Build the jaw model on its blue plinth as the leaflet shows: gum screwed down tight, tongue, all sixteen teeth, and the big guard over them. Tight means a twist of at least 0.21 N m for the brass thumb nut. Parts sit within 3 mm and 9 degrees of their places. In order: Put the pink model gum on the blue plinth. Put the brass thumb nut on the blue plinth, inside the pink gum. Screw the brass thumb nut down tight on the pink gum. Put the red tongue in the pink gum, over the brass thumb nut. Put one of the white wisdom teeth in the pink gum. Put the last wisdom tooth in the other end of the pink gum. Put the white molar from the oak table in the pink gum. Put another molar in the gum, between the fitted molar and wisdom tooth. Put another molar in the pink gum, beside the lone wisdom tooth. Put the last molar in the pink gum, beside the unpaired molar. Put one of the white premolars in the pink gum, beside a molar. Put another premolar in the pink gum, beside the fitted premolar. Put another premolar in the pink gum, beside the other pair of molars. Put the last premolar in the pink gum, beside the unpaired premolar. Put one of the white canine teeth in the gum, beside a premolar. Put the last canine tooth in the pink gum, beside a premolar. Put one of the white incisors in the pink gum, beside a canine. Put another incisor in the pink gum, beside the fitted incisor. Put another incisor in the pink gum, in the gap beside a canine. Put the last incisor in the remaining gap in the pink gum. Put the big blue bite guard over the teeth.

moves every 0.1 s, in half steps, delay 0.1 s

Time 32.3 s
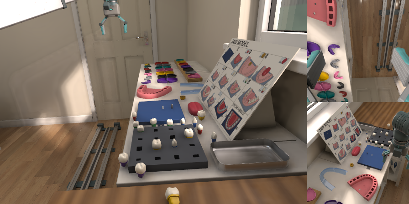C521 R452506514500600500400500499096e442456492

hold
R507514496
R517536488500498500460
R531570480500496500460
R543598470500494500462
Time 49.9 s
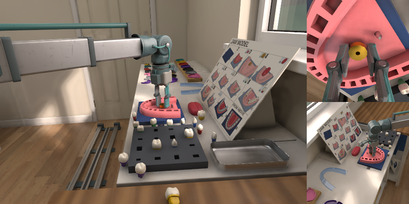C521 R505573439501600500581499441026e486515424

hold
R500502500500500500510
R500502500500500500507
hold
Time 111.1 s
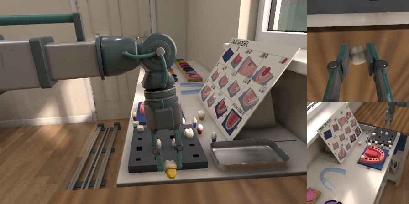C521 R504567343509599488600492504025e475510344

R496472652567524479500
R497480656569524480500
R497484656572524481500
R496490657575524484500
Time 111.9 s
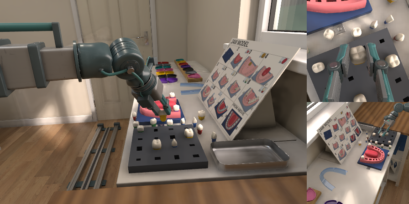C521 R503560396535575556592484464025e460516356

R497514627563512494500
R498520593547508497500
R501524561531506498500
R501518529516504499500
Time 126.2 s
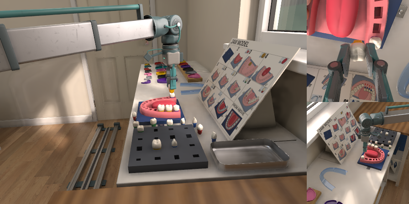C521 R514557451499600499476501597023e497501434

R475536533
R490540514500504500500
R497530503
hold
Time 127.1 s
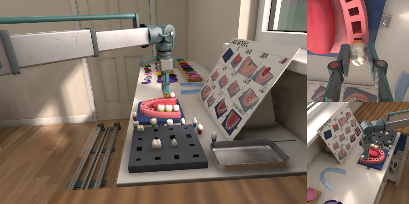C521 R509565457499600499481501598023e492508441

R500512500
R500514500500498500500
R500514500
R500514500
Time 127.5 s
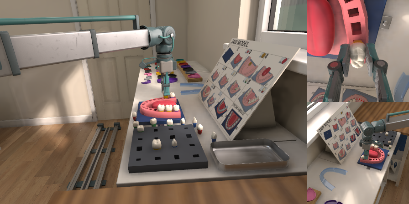C521 R509566457499600500480500598023e492510440

R500516500
R500514500
R500510500
hold
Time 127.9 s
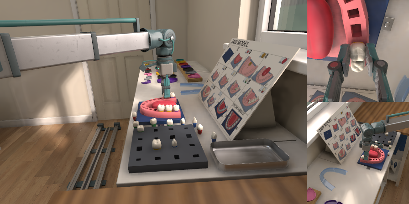C521 R510569457499600500480500598023e492512440

hold
R500504500500500500510
R500504500500500500507
hold
R500500500
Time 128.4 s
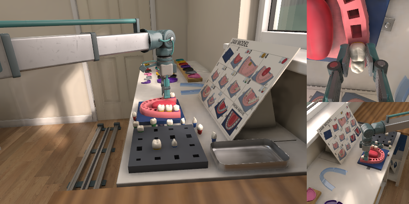C521 R510569457500600500480500598024e491512440

R500486500
R500466500
R498456488500494500500
R495460466500484500500
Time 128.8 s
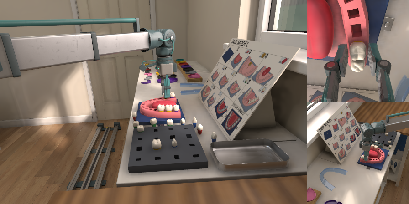C521 R510568457499600500480500598031e492511440

R491472432500470500504
R486482397500454500500
R481486369500440500500
R478492354500434500500
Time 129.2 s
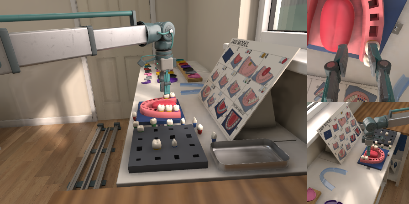C521 R508562447500600500465500594031e490506431

R479496347500430500500
R479498347500430500500
R479500347500428500500
R479502347498428501500
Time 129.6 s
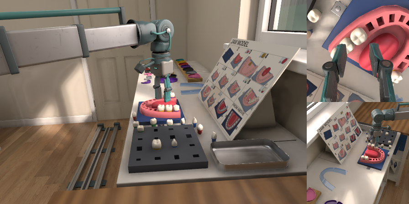C521 R505561425500600500435500576035e485505407

R478506345497428499500
R478508345497430499500
R477514350497432499500
R480518357498434501500
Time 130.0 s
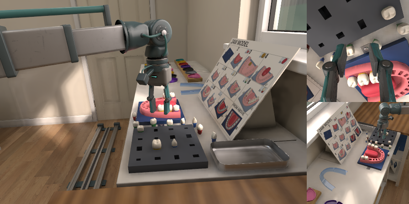C521 R501561395500600500407500537035e479505383

R482524378498442501500
R488526409500456500500
R492524444500474500500
hold
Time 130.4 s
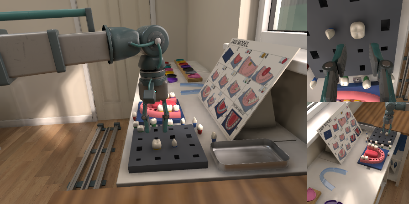C521 R498565373500600500400500502035e475508364

R499508492498496501500
R499502498
hold
hold
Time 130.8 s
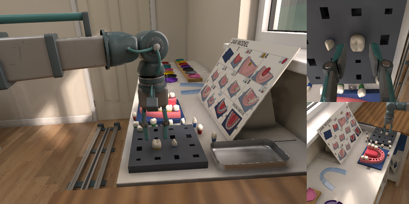C521 R498567369500600500400500497035e474510361

R500512500
R503524501500502500500
R503532501
R502532499
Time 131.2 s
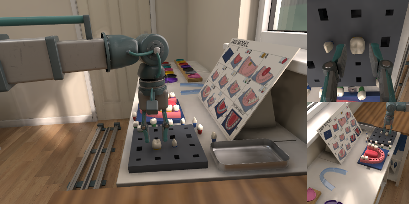C521 R498570369500600499400500498035e474512361

R500522500
hold
hold
hold
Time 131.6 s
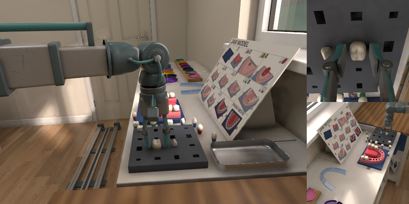C521 R498573369500600499400500498035e474515361

R500500500500500500465
hold
hold
hold
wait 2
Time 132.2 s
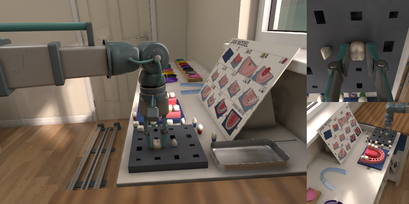C521 R498573369500600499400500498024e474515361

hold
hold
R500476500
R500452506500502500500
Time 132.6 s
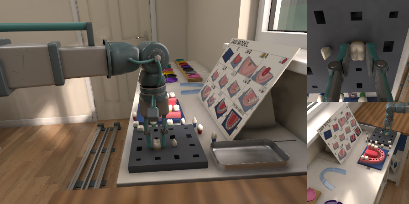C521 R498573369500600499400500498023e474515361

R502434533500514500500
R504432564500528500500
R505440601500544500500
R507452626500556500500
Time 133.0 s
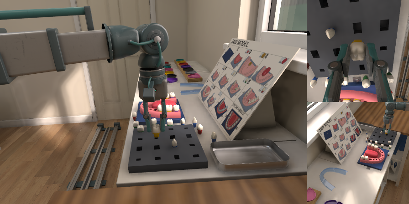C521 R498564374500600499400500505023e475507365

R508468642502562499500
R510478648502564499500
R508486649502566499500
R508490651500566500500
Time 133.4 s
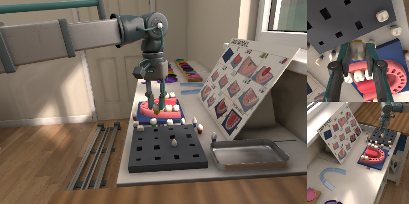C521 R500556400500600499410501543023e477501385

R508498651500566500500
R508502651502566499500
R508508649502566499500
R510514648502566499500
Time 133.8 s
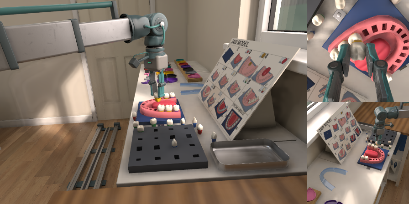C521 R501556426500600499434501575023e480500409

R509522640502562499500
R507528626502556499500
R505534593502542499500
R504536558500526500500
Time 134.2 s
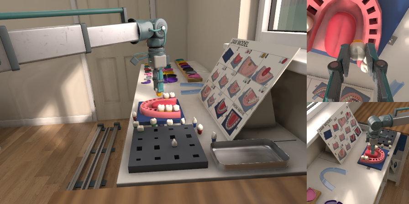C521 R502560450500600499464501593023e483503431

R502528527501514502500
R501514510
hold
hold
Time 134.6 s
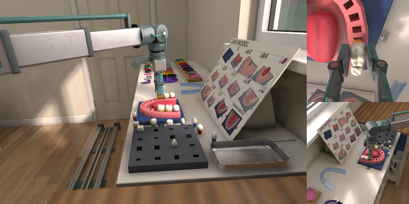C521 R503564455500600499473501596023e485507438

hold
R499502498500498500500
R499506498
R502510499
R502514499
R502514499
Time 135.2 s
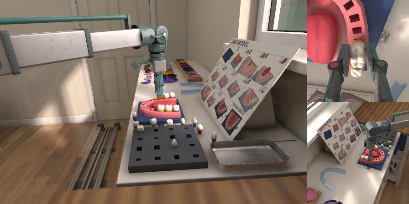C521 R503565455499600499472501596023e485508438

R500516500
R500514500
R500516500
R500512500
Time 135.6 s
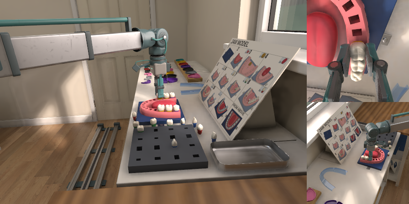C521 R503568455500600499472500596023e485511438

hold
hold
R500502500501500502510
R500502500501500502507
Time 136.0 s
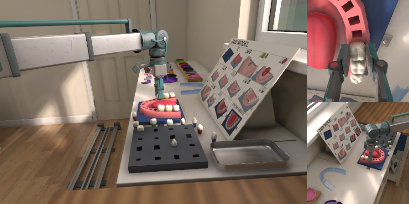C521 R503569455500600499472500596023e485512438

hold
hold
R500496500
R499480498
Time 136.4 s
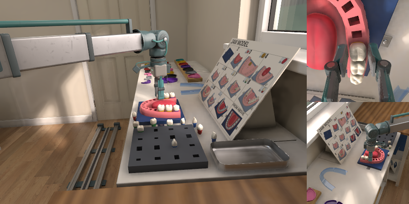C521 R503569455499600500472500596031e485512438

R498464494499504498500
R495462470499518498500
R490470442499538498500
R485482406500562500500
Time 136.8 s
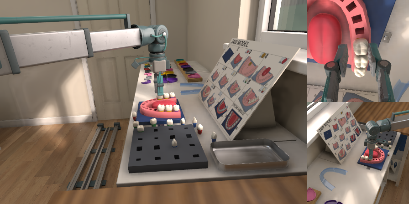C521 R502564452500600500478500598031e484508437

R480488378500580500500
R475494361500590500500
R475502355499594498500
R476512361499594498500
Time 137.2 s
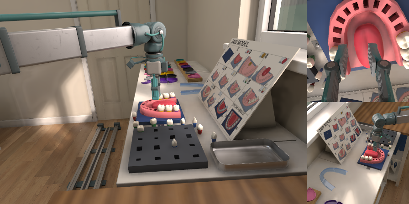C521 R499562432500600500524500597031e480506419

R478522371500588500500
R483530400500568500500
R489534432500546500500
R495526466
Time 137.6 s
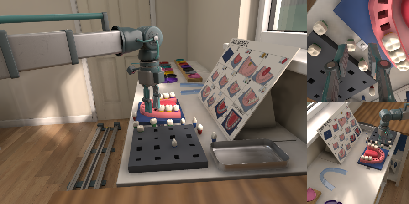C521 R495566411500600501567500574031e475508398

R498514486498510501500
hold
hold
hold
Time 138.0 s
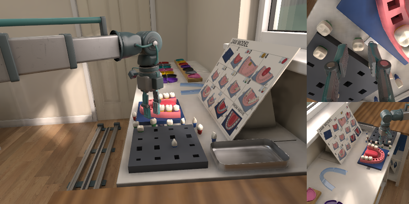C521 R495568408500600500572500569031e474511394

R500512500
R500524500499498498500
R502534499
R500532500
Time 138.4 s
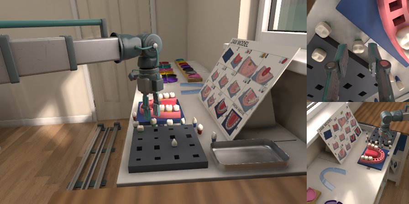C521 R495571408500600500572500570031e474513394

R500522500
hold
hold
hold
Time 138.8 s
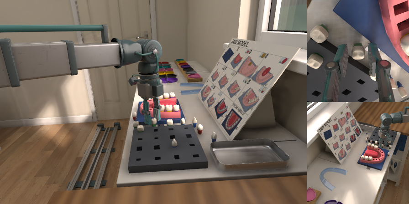C521 R495574408501600500571500570031e474516395

R500502500500500500469
hold
hold
hold
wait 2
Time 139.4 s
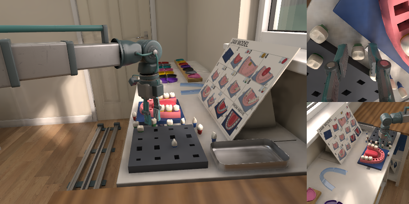C521 R495575408501600500571500570028e474516395

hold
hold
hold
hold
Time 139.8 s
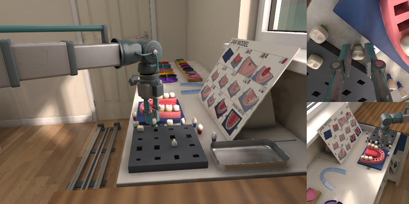C521 R495575408501600500571500570019e474516395

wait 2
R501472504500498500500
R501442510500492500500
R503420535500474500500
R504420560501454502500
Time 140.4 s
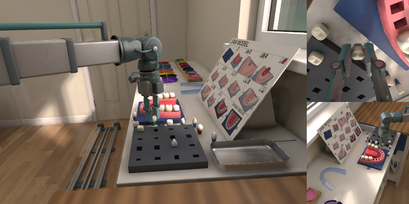C521 R495570409501600500570500571020e474513395

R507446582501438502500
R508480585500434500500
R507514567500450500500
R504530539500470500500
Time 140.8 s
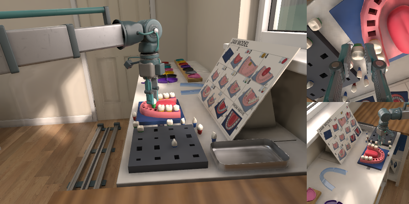C521 R496560420500600500545500589020e476504406

R501526516
hold
hold
hold
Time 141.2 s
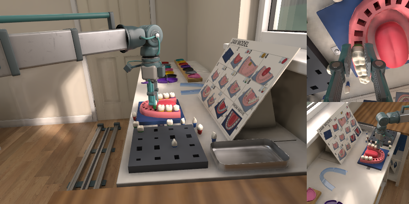C521 R496564425500600500532500595019e477508410

hold
R502504499
R502510499501498497500
R502514499
R500514500499498498500
R500514500
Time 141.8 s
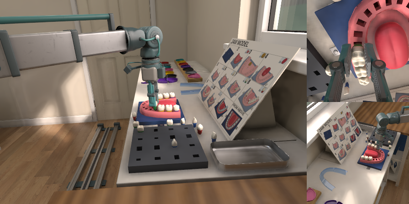C521 R497566425501600500532499595019e476509410

R500514500
R500516500
R500514500
hold
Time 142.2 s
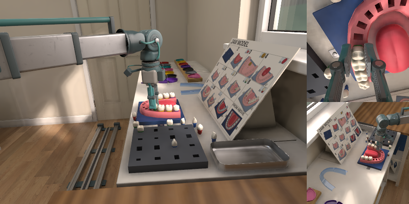C521 R497568425501600500531500595019e476511410

R500504500
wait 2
R500502500500500500510
R500502500500500500507
hold
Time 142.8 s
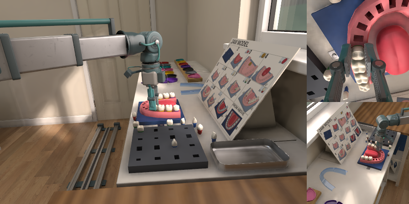C521 R497569425501600500531500595019e476512410

hold
R500490500
R499470498500502500500
R496460487500514500504
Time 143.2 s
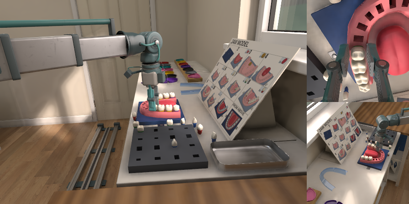C521 R497569425501600500531500595027e476512410

R488462468500536500500
R478474444501560502500
R472484427503580501500
R469492415502592499500
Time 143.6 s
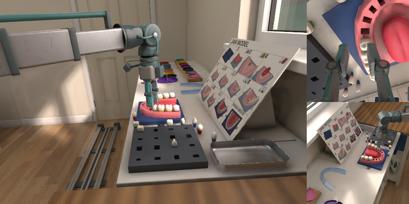C521 R495563421501600500548500588031e474506406

R468498412500598500500
R467506410501600502500
R468512412501598502500
R471520421501588502500
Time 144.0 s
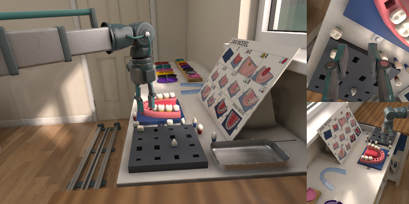C521 R490562406501600500587499548031e468506392

R477528440500568500500
R485526461500544500500
R494518481
R498508492498508501500
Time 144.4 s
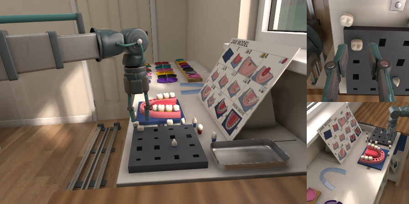C521 R485566395500600501600499506031e463509381

hold
R500500500
hold
R500502500
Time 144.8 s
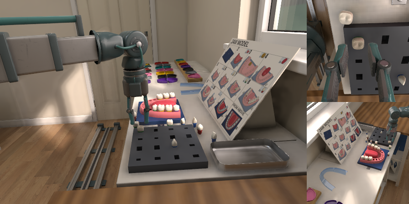C521 R485567394500600500600500503031e463510381

R500512500
R500524500500502500500
R502530499
R503530501
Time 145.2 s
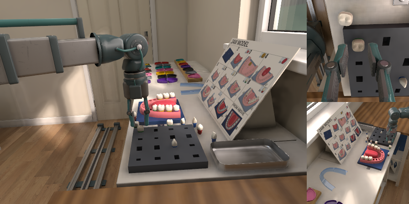C521 R485570394500600500600500502031e463512381

R500522500
hold
hold
R500500500
